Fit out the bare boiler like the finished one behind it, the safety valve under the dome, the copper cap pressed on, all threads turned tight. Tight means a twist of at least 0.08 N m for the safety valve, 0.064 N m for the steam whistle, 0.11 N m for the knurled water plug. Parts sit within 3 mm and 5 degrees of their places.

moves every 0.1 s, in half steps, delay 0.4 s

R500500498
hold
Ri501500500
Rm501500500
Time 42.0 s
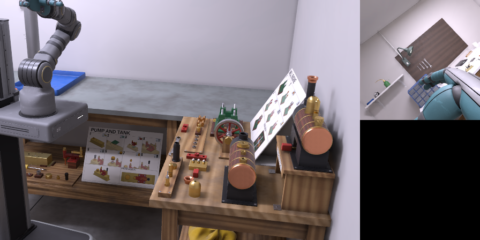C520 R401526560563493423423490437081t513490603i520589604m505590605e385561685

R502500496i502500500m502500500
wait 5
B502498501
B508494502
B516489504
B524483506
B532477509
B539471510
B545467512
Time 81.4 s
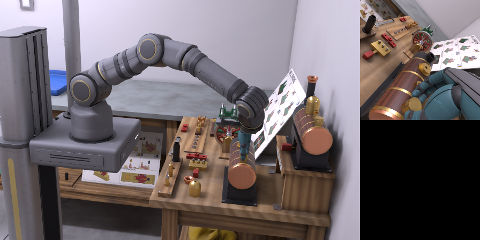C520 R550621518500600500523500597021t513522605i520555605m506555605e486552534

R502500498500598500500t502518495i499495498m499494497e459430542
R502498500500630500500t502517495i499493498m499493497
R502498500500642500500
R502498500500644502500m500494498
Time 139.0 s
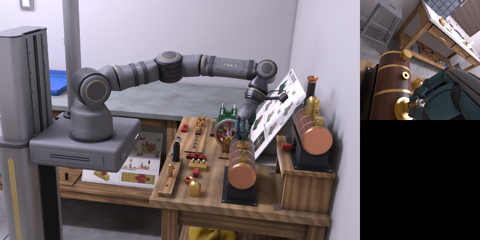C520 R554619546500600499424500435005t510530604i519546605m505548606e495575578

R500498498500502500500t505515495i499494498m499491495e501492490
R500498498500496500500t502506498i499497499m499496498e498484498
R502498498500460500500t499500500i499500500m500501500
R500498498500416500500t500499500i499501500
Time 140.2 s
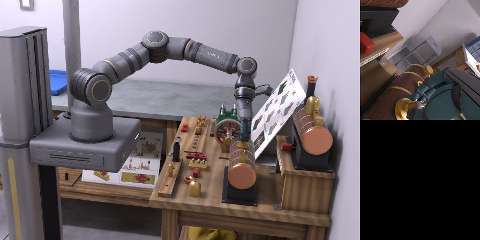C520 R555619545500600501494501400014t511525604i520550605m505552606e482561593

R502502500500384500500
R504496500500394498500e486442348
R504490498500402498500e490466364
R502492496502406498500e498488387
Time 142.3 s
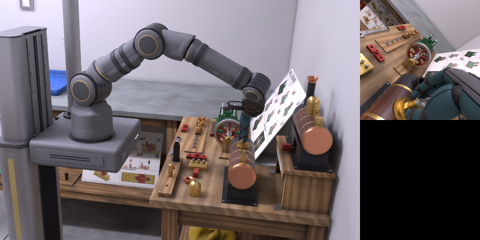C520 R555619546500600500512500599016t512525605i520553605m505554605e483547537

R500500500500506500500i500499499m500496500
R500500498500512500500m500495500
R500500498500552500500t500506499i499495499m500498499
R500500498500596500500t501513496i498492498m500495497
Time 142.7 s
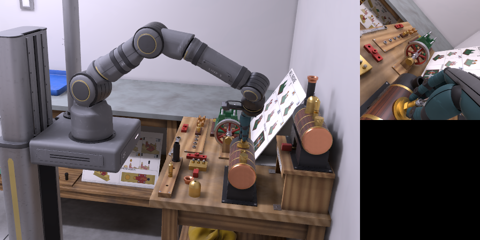C520 R555619546500600500516500599008t512527605i520547606m505548605e482546538

R500498500500628500500t501515495i497490497m500495496
R500500498500636500500t503516494i497490496m499494496
R498500498500632500500t504518494m499493496
R498500498498626500500i498489495m499492496
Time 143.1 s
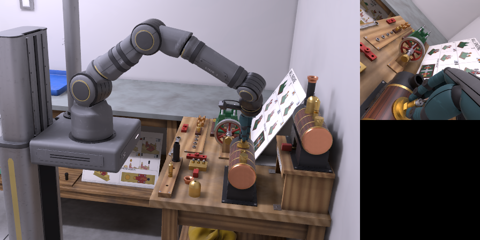C520 R555619546500600500533500594006t512527605i521546606m505546606e481544538

R498502498498614502500
R500502500500602500500t506517494
R500502500500592500500
R500502500500590500500e505520621
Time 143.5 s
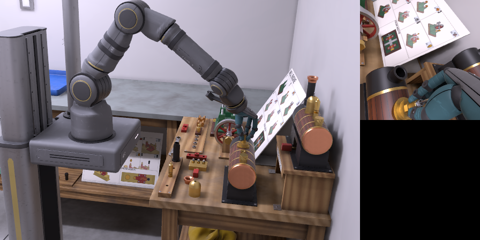C520 R555619546500600500592500540004t510529604i520544606m505546605e468532545

R500502500498596502500
R502500500498604502500e517562645
R502498500498616502500
R502498500498628500500t508516494i494489496
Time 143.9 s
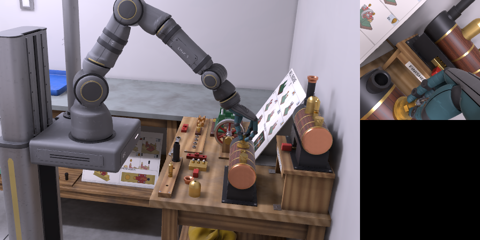C520 R554619545500600501598500478002t510530604i523543605m505546605e465529560

R502498500496638500500
R502498500496642502500
R502500500498642502500
R502500500500640502500t508518493i497487494m500494497
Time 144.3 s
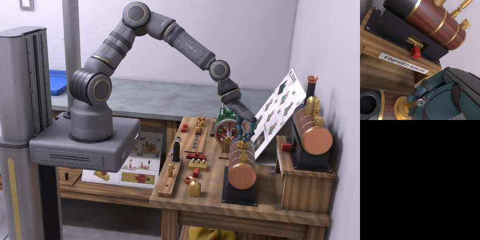C520 R554619545500600502564502424002t510530604i522543605m505546605e467538584

R500500500500640502500
R500500500500638502500
R500500500500602502500
R498500498500554502500
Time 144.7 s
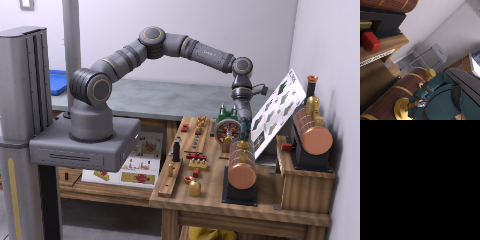C520 R554619545501600500484501401003t510529604i519545606m504544604e479558594

Ri500485494m501496498
hold
hold
R500500496502502502500t504515495i496488495m500497499
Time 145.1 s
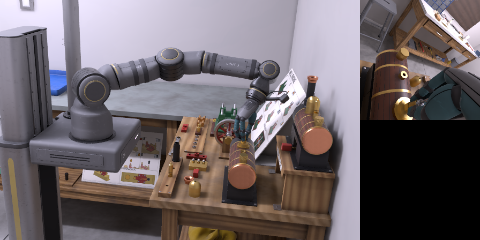C520 R554619546500600500421500438004t512529604i517547607m504544604e495571576

R502500496502496502500t501506498i498495498m500499499
R502500496500456500500t500499500i499501500m499500500
R502500496500408500500t500499500i500501500m500501500
R502498496498370500500t501498500i499502500m500502500e414432628
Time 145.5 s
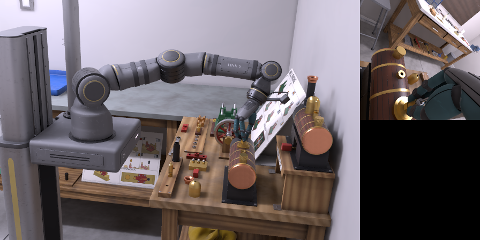C520 R554619546500600500419500441003t513529604i522545606m505544604e496572573

R502498496498356502500t501498500i500502500m501503500
R502498498498352502500t501496500i500505500m500506500
R500500498498352502500t500496500i500508499m501507500
R498500500498352500500i499506499m500506501
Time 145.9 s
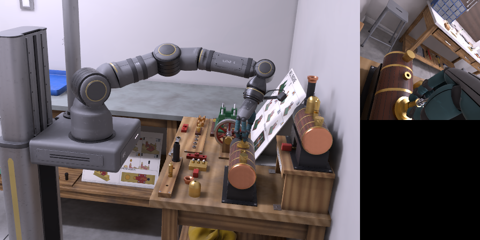C520 R554619546501600501441501419006t512528604i521547606m504545604e492569581

R498502500500354500500t499500500i500503500m500503501
R500502500500366500500t500502500
R502502500500380500500i500499500
R502500500500392498500e481434353
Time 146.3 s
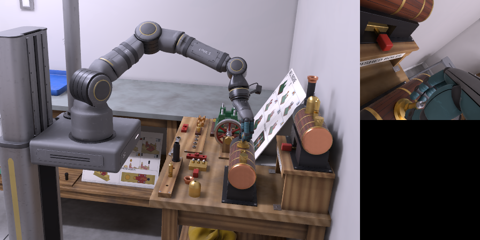C520 R555619545500600501526501404016t513524605i520553606m505552604e476553594

R502496500500400498500
R502494498500408498500e493478377
R504492498500410498500
R504494500502396500500
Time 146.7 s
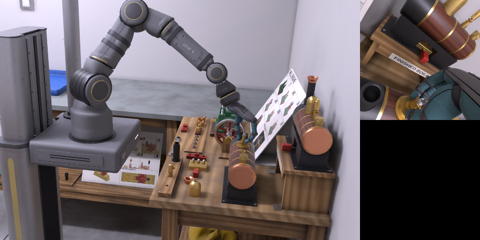C520 R554620546499600500588501452017t513525605i520554606m505554605e466534578

R504496500504376500500
R504496498504360500500
R502498498506354499500
R502498498506354501500
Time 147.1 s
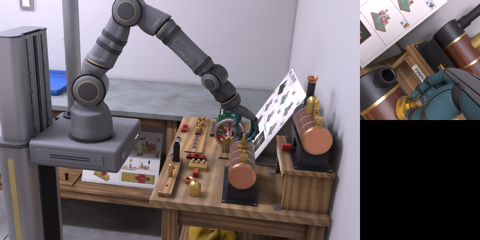C520 R554619546499600498600501508016t513525605i520554606m505554605e465529556

R498500498504356502500
R498502496502394502500
R498502498502444500500
R498500498502484500500
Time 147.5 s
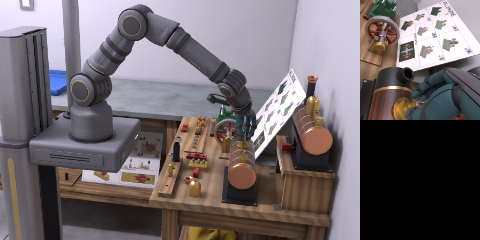C520 R555619546500600499561501580016t513525605i520554606m505554605e471535541

hold
hold
R500500500500502500500t500502500i500498500m500498500
R500500500500504500500t500505500i500494500m500495500
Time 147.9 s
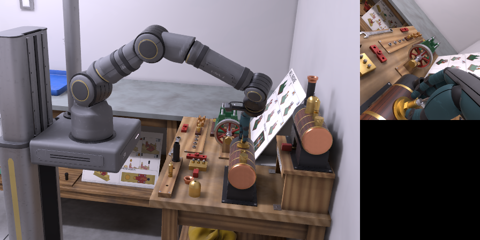C520 R555619546500600500507500600016t513525605i520554606m505554605e483548535

R500500500500506500500t500505500
R500500500500506500500t500503500i500494500m500495500
R500500500500506500500t500499500i500494500m500495500
R500498500500506500500m500495500
R500500498500506500500t500506499i499497499m500499499
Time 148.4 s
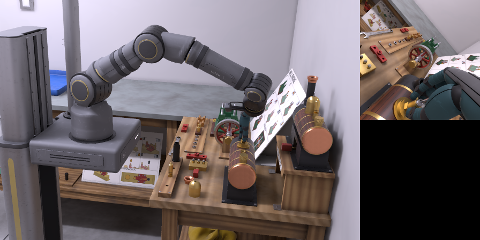C520 R554619546500600500508500600011t513527605i520550606m505551605e483548535

R500500498500514500500t501514496i498496497m500497497
R500500498500552500500t502520493i498493497m500494496
R502500500500598500500t502519492i498491496m500491495
R502498500500630500500t502519493
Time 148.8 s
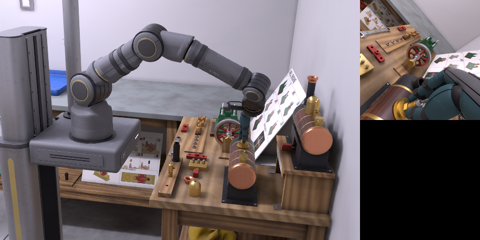C520 R554619546500600500511500599008t513526605i521545606m505547606e482547535

R502500500500640500500
R500500498500636502500t503519493i498493497
R500500498498630502500t504519493
R500500498498618502500
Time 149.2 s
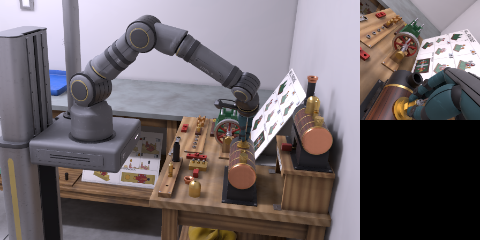C520 R555619546500600500547500588005t512529604i520545605m506548605e477542536

R500500498498604500500t505518493m498489495
R500502498500592500500
R500502498500588500500e506514617
R500502496498594502500
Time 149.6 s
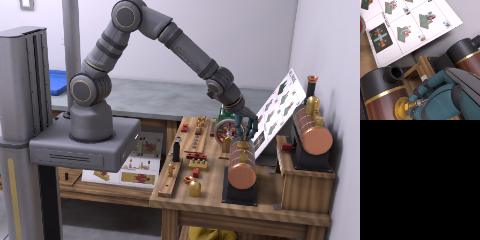C520 R554619546499600500597501525005t511530604i520545605m506549606e466530546

R502500496498602502500
R502500496496614502500e525580643
R502498496496628500500
R500498496496638500500
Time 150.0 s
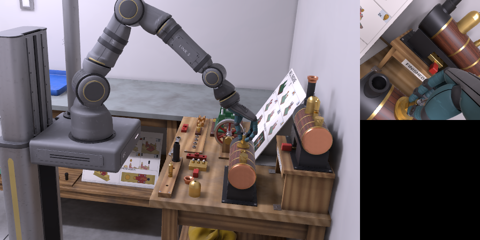C520 R554619546499600502594501467005t513530604i520546605m505549605e465529564

R500498498496642502500
R500498498498644502500
R500498498498644502500
R500498498498642502500
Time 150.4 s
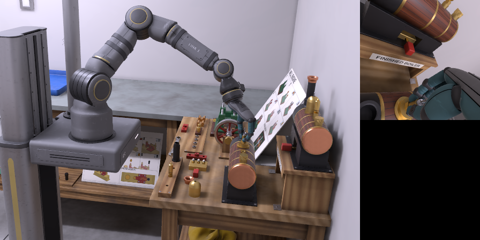C520 R554619545500600502549501413005t514529604i520545605m505548605e469541588

R500500498500638502500
R498500498500608504500
R498498498502562504500
hold
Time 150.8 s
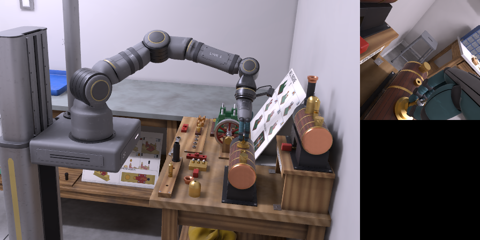C520 R554619545501600500464501407005t513530604i520545605m505548606e483560591

hold
hold
R498498500500502500500t502512496i499495498m500492496
R498498498500496500500t501504499i500499500m500498499
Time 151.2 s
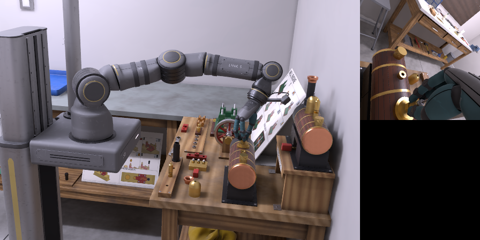C520 R554619545500600500418500442005t512530604i520545605m505549606e496572572

R498498498500456498500t500499500i500501500m500501500
R500498498500408498500t500499500i500501500m500502500
R498498500500372500500t500498500i500502500m500503500e414424628
R498498500498358500500t500498500i500503500m500503500
R498498498498354500500t500496500i500504500m500504500
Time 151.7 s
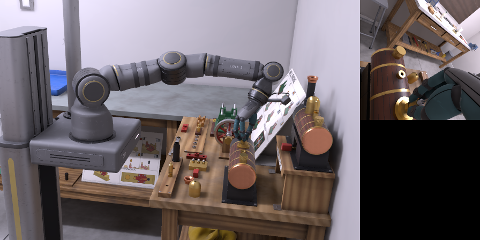C520 R554619545500600500418500443005t512529604i521545605m505549606e497573571

R500498498498352500500
R500500498498352500500t500499500i500505500
R500502500498354500500t501500500
R498504500500366500500m500499500
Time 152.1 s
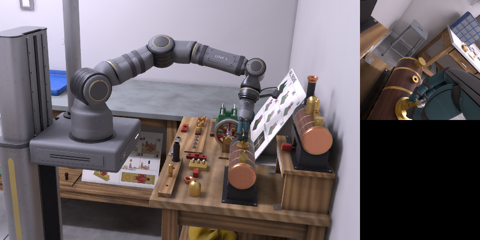C520 R555619545500600501469501405010t512527605i520547605m505551606e485561590

R500502500500380500500
R502498500502392498500e481436355
R504494498502402498500
R502492498500410498500e491480376
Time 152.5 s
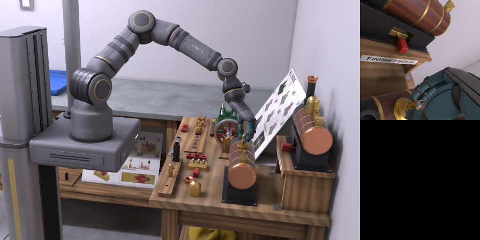C520 R554619545499600500556501417017t512524605i520553605m505554606e469542589

R502492496500414498500e497494393
R502494500502402498500e508508404
R504496500504384500500
R506496501504366500500
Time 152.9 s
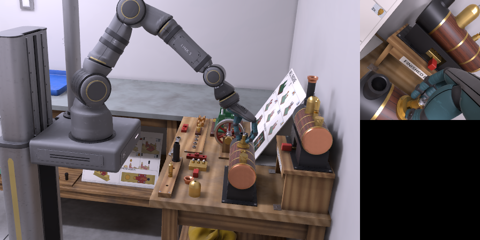C520 R554620546499600500596501472017t513525605i520554605m505553606e465530565

R506496499504358500500
R502498498506354501500
R500500498504354500500
R498502496504386500500
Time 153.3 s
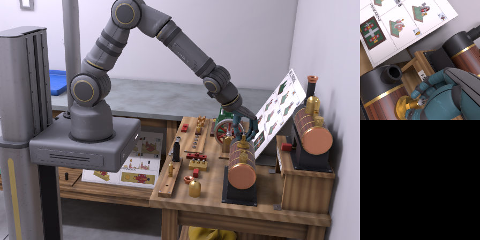C520 R554620546499600498595501531017t513525605i520554605m505553606e466530548

R498500496502434500500
hold
R498498500
hold
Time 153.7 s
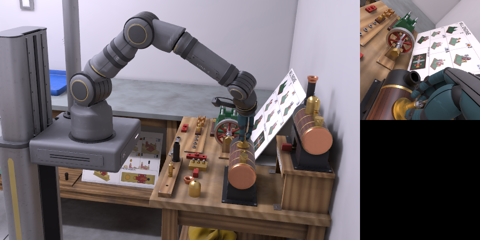C520 R555619546500600499536501593017t513524605i520554605m505553606e478542536

Rt500501500i500499500m501499500
R500500500500502500500t500506500i500495500m501494500
R500500500500504500500
R500500500500506500500t500505500i499495500m500494500
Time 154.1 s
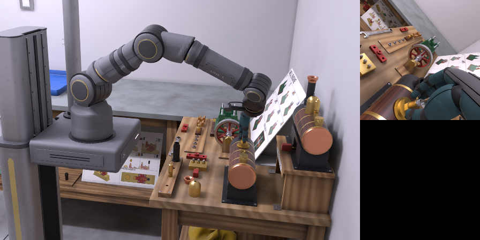C520 R554619546500600500508500600017t513524605i520554605m505553606e483548534

Rt500500499i499495500m500494500
R500500500500506500500t500500499i500495500m500499499
Rt500502500m499497499
R498500498500506500500t501510497i499497498m499494497
R500498498500506500500t501515495i498496497m499492496
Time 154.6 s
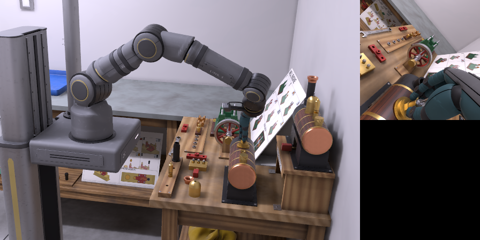C520 R554619546500600500510500599008t513528605i520549605m506548606e482547534

R500498498500534500500t501515495i498495497
R500498500500576500500
R500498500500612500500
R500498500500628500500i499494498m500492496
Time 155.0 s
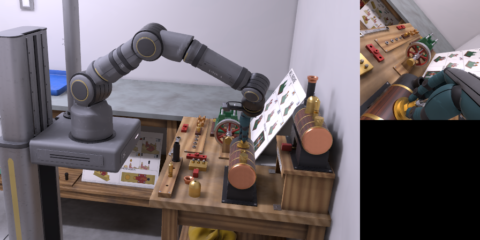C520 R554619546500600500513500599006t513528605i520546606m505547606e482547535

R500498500500632502500t502516495i499493498m500491496
R500500500500634502500t502518493i498493497
R498500500500624502500t502519493i498493497m499490495
R498500500500608500500
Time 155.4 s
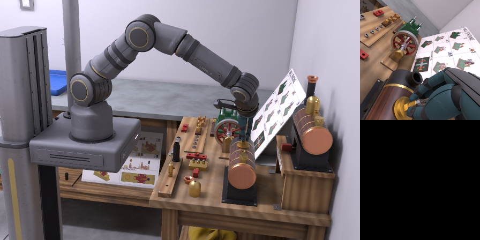C520 R555619546500600500548500588005t512529604i520546605m505546606e475539537

R500502500500594500500i498492497
R500502500500588500500
R500502500500588500500e507520619
R500502500500590500500
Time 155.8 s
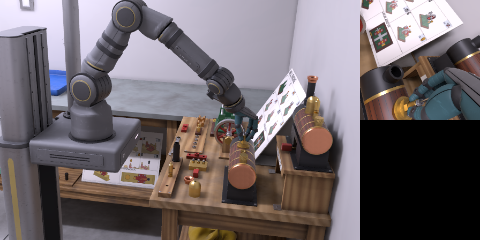C520 R555619545499600499597501526005t512529604i520546605m506547606e466530547

R500502498500600502500
R502500498498616502500
R502498500498628502500
R502498500496634500500
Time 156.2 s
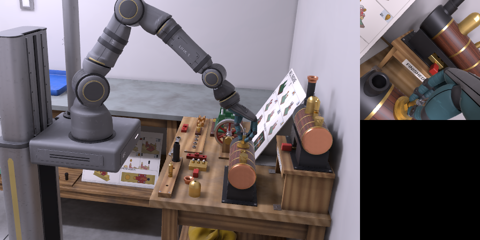C520 R554619545500600500595500470005t512530604i520546605m506547606e465530566

R502498500498634500500
R502498498498632500500
R500500498500604500500t505518493m499488494
R498500498500560502500
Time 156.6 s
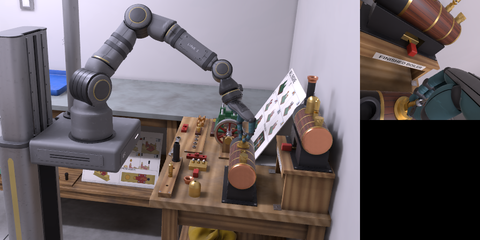C520 R554619545499600501555501417005t512529604i520546605m506547606e469542589

R498500500500522502500t509518494i499495498
hold
Rt509517494i499496498
Rt510519493i499495498m497487493
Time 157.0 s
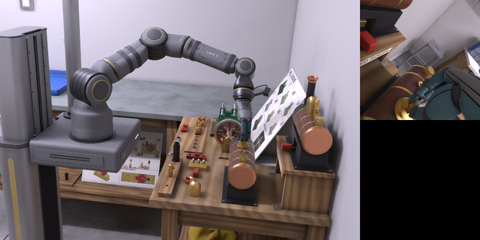C520 R555619545500600500481500402004t508530604i519544605m506548607e482559592

hold
Rt507513495i499496498m497490495
R500500498500502500500t502504499i499499500m499497499
R500498498500506500500t500499500i500501500m501500500
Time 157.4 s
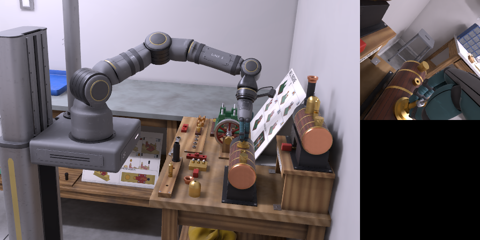C520 R554619545500600500471500404004t509529604i520544605m508548607e484561590

Rt500498500i500501500m501502500
R500500498502496498500t500498500i500502500m501503500
R500500498502454498500t500498500i500502500m500503500
R500500498502412500500t501495500i500507500m500507499
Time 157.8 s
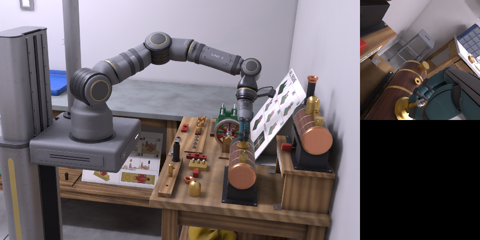C520 R554619545500600500471499404005t509529604i520545605m506548607e484561590

R500500500500380500500t503491500i500511500m499510499
R500502498500372500500t503494500i500510500
R500504498500370500500t503497500m498504499
R500504498500372500500
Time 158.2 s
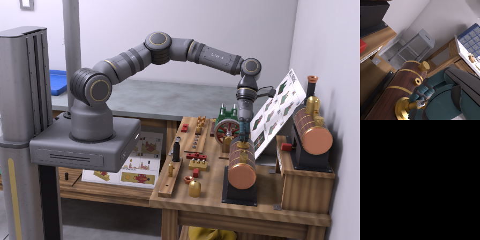C520 R555620545500600500476500403010t508527604i520547605m508551607e483560591

R500504500500382498500m499499500
R500502500500392498500
R502500500500404498500e487450362
R502496498500410498500e490470368
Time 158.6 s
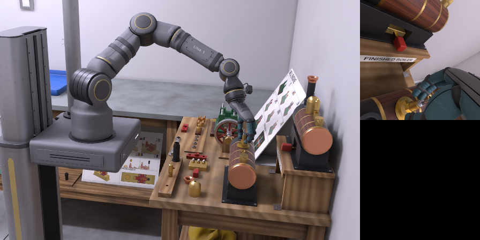C520 R555620545499600501549501413027t511520604i520558605m506560605e471544590

R502494496502416498500e494486383
R502496496502414500500
R504498498502402500500
R504500498504386500500
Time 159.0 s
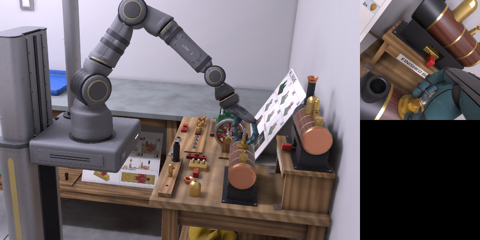C520 R554621546499600500593501464027t512520604i520559605m505559605e466531568

R504498498506376499500
R502498498506370499500e553556433
R502500500504370500500
R500504500502370500500
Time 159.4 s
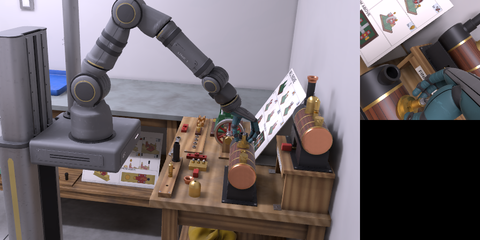C520 R554621546499600498598501517027t512520604i520559605m505559605e466529549

R500504498502370502500
R498504496502380502500
R498502496502420502500
R498502498500462500500
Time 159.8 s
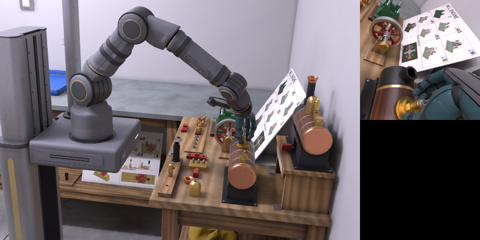C520 R555621546501600499558500582027t512520604i520559605m505559605e473538537

R498498500500492500500
hold
hold
Rt500503500i500498500m500496500
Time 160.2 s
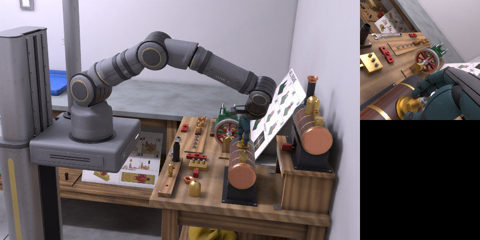C520 R555621546500600500490500599027t512520604i520559605m505559605e486554533

Rt500505500i500496500m500495500
Rm500495500
Rt500504500i500496500m500495500
Rt500504500i500496500m500495500
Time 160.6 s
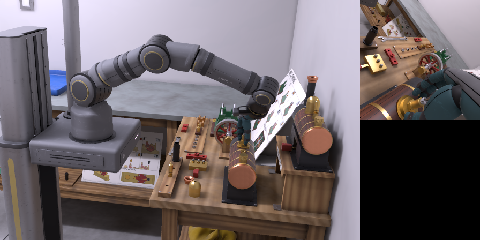C520 R554621546500600500486500599027t512520604i520559605m505559605e487555533

Rt500504500i500496500m500495500
Rt500499500i500496500m500495500
Ri500496500m500501500
Ri500496501m500501500
